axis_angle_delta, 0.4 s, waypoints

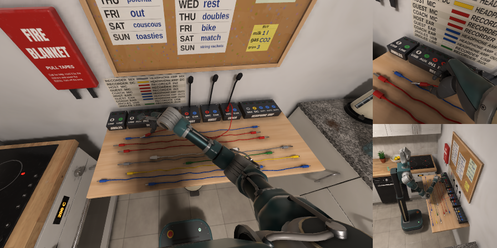R 564 118 981, -4 42 -91, 99 11 0, 8, tips 15 30 124, 15 63 125, 6 44 74, -10 41 66, -21 39 60. Base. Head -7 52. Camera 129 -11 1546, 62 -7 -78, -12 -99 0

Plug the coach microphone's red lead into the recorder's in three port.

position: -0.1 1.5 -1.4; rotation: 0.01 0.01 1.00 8.7; gripper: 0.8; thumb: 0.0 -0.1 0.0; index: 0.0 0.1 -0.1; middle: 0.0 0.0 0.0; ring: 0.0 0.0 0.0; little: 0.0 0.0 0.0
base: 0.0 0.0 0.0
